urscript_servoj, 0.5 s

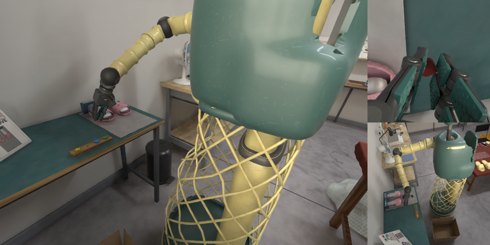R joints 84 10 61 101 51 53 -55, 654 199 872, 33 24 -91, 21 93 31, 16. Torso joints 837. Base. Camera -172 645 1289, 47 -75 -46, -83 -56 7
servoj([1.4723, 0.1670, 1.0645, 1.7589, 0.8963, 0.9184, -0.9512])
rq_move(219)
set_torso([0.837])
set_base([0.000, 0.000, 0.0000])

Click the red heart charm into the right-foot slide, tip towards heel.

servoj([1.3988, 0.2814, 1.2065, 1.7235, 1.0200, 1.0027, -0.5998])
rq_move(254)
set_torso([0.834])
set_base([0.000, 0.000, 0.0002])
